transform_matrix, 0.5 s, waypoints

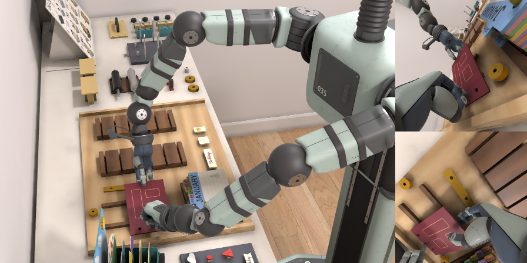R 534 -247 53, 23 89 -40, -10 -38 -92, 22, tips 12 22 104, 20 57 105, 5 57 105, -8 34 56. L 562 -119 27, 23 -27 -93, -11 95 -30, 0, tips 18 -37 68, 15 -39 104, 5 -36 63, -8 -34 56. Base. Camera 905 812 1087, -36 -71 -60, -89 45 1
right matrix: 0.967 -0.100 0.234 0.534 -0.255 -0.384 0.888 -0.247 0.001 -0.918 -0.397 0.053; gripper: 0.022; thumb: 0.012 0.022 0.104; index: 0.020 0.057 0.105; middle: 0.005 0.057 0.105; ring: -0.008 0.034 0.056
left matrix: -0.967 -0.107 0.232 0.562 -0.169 0.948 -0.270 -0.119 -0.191 -0.300 -0.934 0.027; gripper: 0.000; thumb: 0.018 -0.037 0.068; index: 0.015 -0.039 0.104; middle: 0.005 -0.036 0.063; ring: -0.008 -0.034 0.056
base: 0.000 0.000 0.000

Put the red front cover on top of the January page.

right matrix: 0.967 -0.100 0.234 0.534 -0.255 -0.384 0.888 -0.248 0.001 -0.918 -0.396 0.053; gripper: 0.007; thumb: 0.012 0.029 0.104; index: 0.020 0.046 0.106; middle: 0.005 0.048 0.105; ring: -0.008 0.034 0.055
left matrix: -0.967 -0.107 0.229 0.562 -0.168 0.949 -0.266 -0.119 -0.189 -0.296 -0.936 0.025; thumb: 0.019 -0.037 0.068; index: 0.014 -0.042 0.105
